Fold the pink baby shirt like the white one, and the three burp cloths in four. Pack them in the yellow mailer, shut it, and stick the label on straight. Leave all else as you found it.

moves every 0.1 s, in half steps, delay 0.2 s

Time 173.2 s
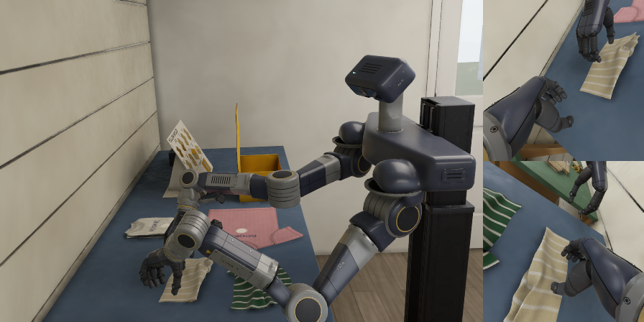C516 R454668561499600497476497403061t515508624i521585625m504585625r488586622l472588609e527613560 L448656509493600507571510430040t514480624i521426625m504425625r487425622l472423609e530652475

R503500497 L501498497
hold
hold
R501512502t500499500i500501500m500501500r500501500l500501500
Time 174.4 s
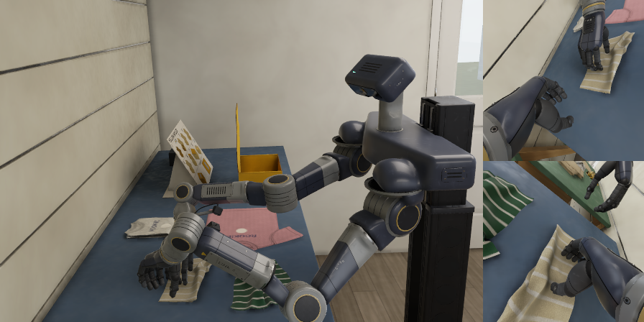C516 R454678559500600498483498401063t515507624i521586625m504586625r488586622l472589609e526618563 L448656507494600507569509428040t514480624i521426625m504425625r487425622l472423609e530650475

Rt500502500i500499500r500497500l501497500
R503504501t500508500i500496500m500499500r500494500l501494500
R502504499t500513500i500494500m500497500
R501504496t501516499i500493500m500496500r500496500l500497500
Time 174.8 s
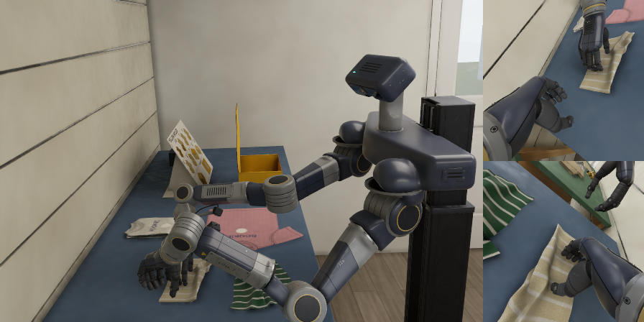C516 R454678559500600498483498401062t515508624i521585625m504586625r488584622l473585610e526618563 L448656507494600507569509428040t514480624i521426625m504425625r487425622l472423609e530650475

R502504495t501514499i500493500m500495500r500497500l499497500
R502504495t501511499i500493500m500495500r500495500l500495500
R501502496t500508499i500494499m500494500r500494500l500494500
R501502497498498501500t500505500i500495500m500495500r500494500l500495500
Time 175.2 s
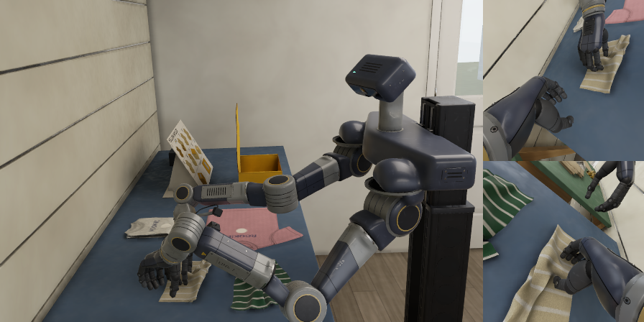C516 R454678558500600498483498401040t516523623i521577625m504581625r488578622l472580610e526618563 L448656507494600507569509428040t514480624i521426625m504425625r487425622l472423609e530650475

R501502497i500496500m500495500r500495500l500495500
R503502497t500500501r500496500l500496500
R503502497i500498500m500497500r500496500l500496500
R501504497r500496500l500497500
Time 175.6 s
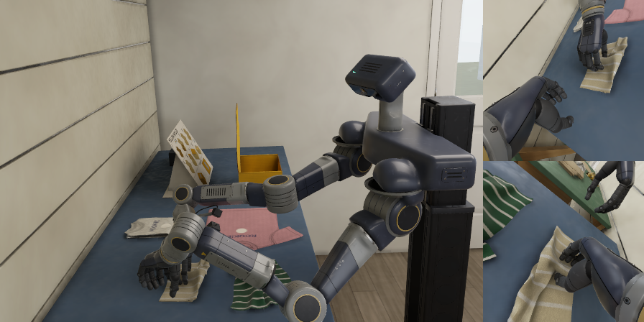C516 R454678557499600498484498401031t515527623i521571625m504575625r488571622l473573610e526618563 L448656507494600507569509428040t514480624i521426625m504425625r487425622l472423609e530650475

R501504496498500501500t500502500i500498500m500498500l500497500
R501504496t500506499i500496500m500497500r500498500
R502504495t500507499m500497500r500498500l500498500
R503504497t501509498i500495499m500496500l500498500
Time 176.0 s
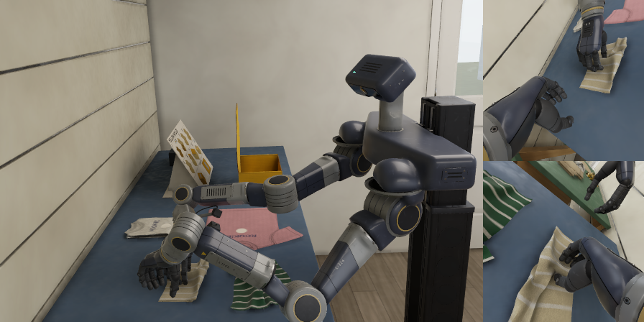C516 R453678556499600497484497401028t515527624i521569625m504572625r488568622l472570610e526618563 L448656507494600507569509428040t514480624i521426625m504425625r487425622l472423609e530650475

R503504497497500499500t501508499i500495499m500496500r500497500l500497500
R502502495t501507499i500495499
R503502497i500496499m500497499r500497500l500497500
R503502497t500504499i500496500m500497500r500497500l500497500
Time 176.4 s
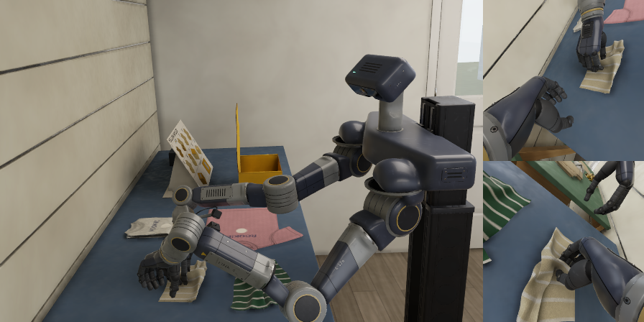C516 R453678554500600496484496401014t516536622i521564624m504567625r488565622l472567610e526618563 L448656507494600507569509428040t514480624i521426625m504425625r487425622l472423609e530650475

R503502497498500501500m500497500r500497500l500497500
R502502495t500503499i500497500
Rt500503499i500497499m500498500r500498500l500498500
R501502497498500501500t500504499r500498500l500498500
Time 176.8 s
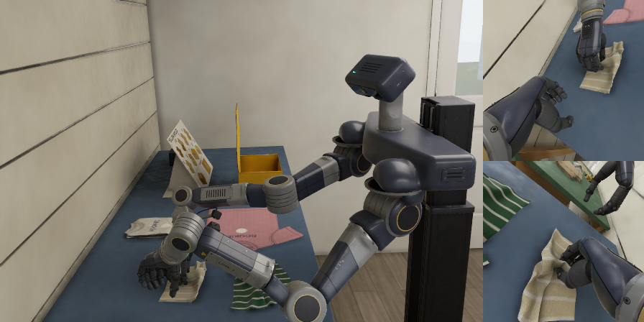C516 R453678553499600495484495401007t516539621i521560624m504563624r488561622l472563610e527618563 L448656507494600507569509428040t514480624i521426625m504425625r487425622l472423609e530650475

R501502496m500499500
R502500495498500501500m500499500
R503500497i500498500r500499500l500499500
R502502499498500501500m500499500
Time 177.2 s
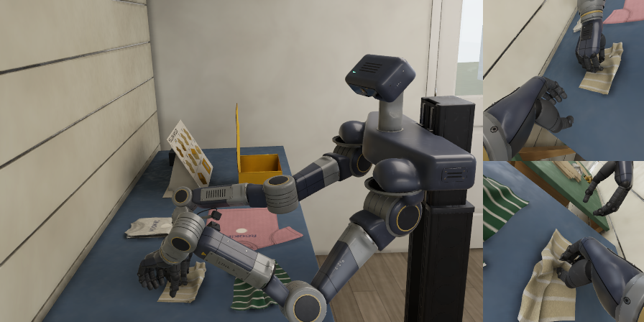C516 R453678552499600494484494401005t516540621i521559624m504562624r488559622l472562610e527619562 L448656507494600507569509428040t514480624i521426625m504425625r487425622l472423609e530650475

R502500499496500501500m500499500r500499500l500499500
Rt500504499i499497499m500498500r500499500l500499500
R503502501
Rr500499500
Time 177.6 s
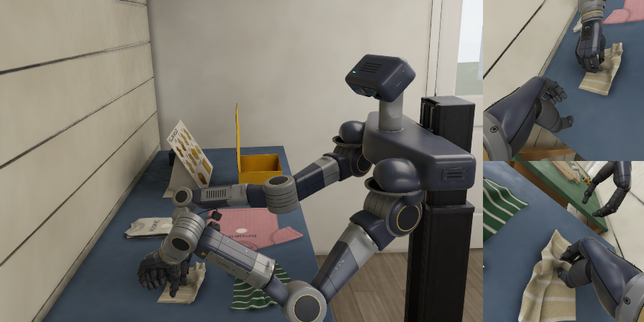C516 R453678552498600492484492402004t516541621i521558624m504561624r488559622l472560610e527619562 L448656507494600507569509428040t514480624i521426625m504425625r487425622l472423609e530650475

Rt500504499r500499500l500499500
R503500501
Rm500499500e497494503
R503498501r500499500
R503496501i500496500m500499500l501499500
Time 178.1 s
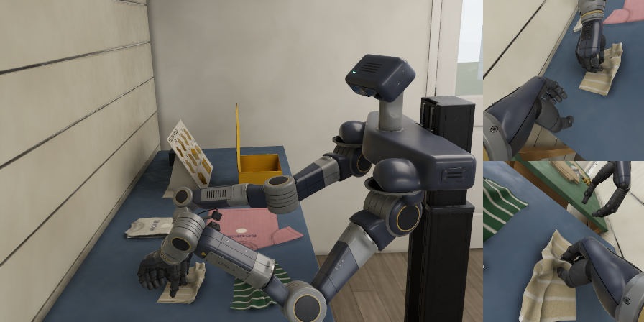C516 R453678552498600492484492402003t516541622i520558624m504560624r488558622l472559610e527618562 L448656507494600507569509428040t514480624i521426625m504425625r487425622l472423609e530650475

R503494501t500504499
R501490502i500496499m500499500
R501486502t501505499i500496499m500498500r500498500l500499500
R503482501
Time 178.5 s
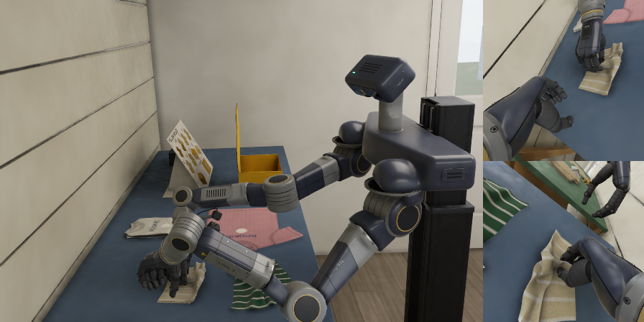C516 R453677552498600492484492402002t516541622i520557625m504559624r488557622l473558610e527617562 L448656507494600507569509428040t514480624i521426625m504425625r487425622l472423609e530650475

R503482501t501506498l500499500
R503484503i500495498m500498499r500498499l500498500
R503490503t500507498
hold
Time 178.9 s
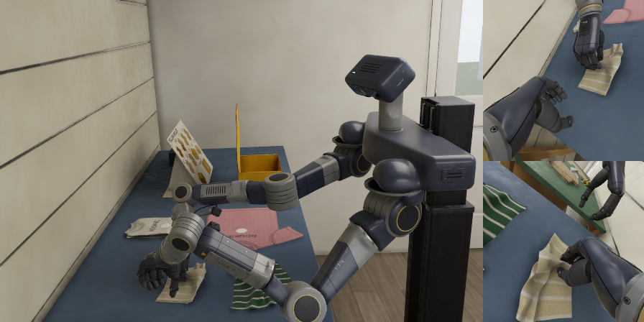C516 R453674552498600492484492402002t516541622i521558625m504558625r488556622l473557610e527616562 L448656507494600507569509428040t514480624i521426625m504425625r487425622l472423609e530650475

hold
hold
R500478500497498499500
R499458498494496500500
R499450498492494501500
